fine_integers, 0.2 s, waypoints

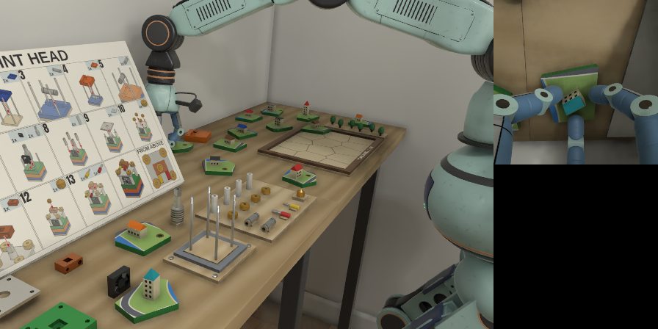R 608 284 28, 0 11 -99, 39 91 10, 32, tips 0 -24 146, 21 12 146, -20 12 147. Base. Camera -28 1026 380, 45 -82 -36, -86 -50 7
60780,28429,2807,-6222,-30484,-1663,3178,0,-2392,14619,2076,1214,14627,-2046,1196,14675,0,0,0

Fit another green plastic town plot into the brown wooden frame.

60771,28432,2817,-6209,-30485,-1660,2240,0,-2000,14619,1681,1016,14627,-1558,903,14675,-9,3,1
